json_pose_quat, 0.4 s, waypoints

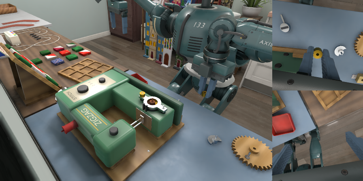R 347 -230 237, 0 0 -100, 0 -100 0, 110. L 289 272 132, 1 1 -100, -10 99 1, 18. Base. Camera 723 543 471, -42 -69 -58, -85 53 -1
{"right": {"position": [0.347, -0.230, 0.237], "rotation": [0.001, -1.000, 0.000, 0.000], "gripper": 0.110}, "left": {"position": [0.289, 0.272, 0.132], "rotation": [0.004, -0.052, 0.999, 0.003], "gripper": 0.018}, "base": [0.000, 0.000, 0.000]}

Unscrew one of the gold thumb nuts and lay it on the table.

{"right": {"position": [0.347, -0.230, 0.236]}, "left": {"position": [0.272, 0.274, 0.047], "rotation": [0.001, 0.339, 0.941, 0.002], "gripper": 0.000}}
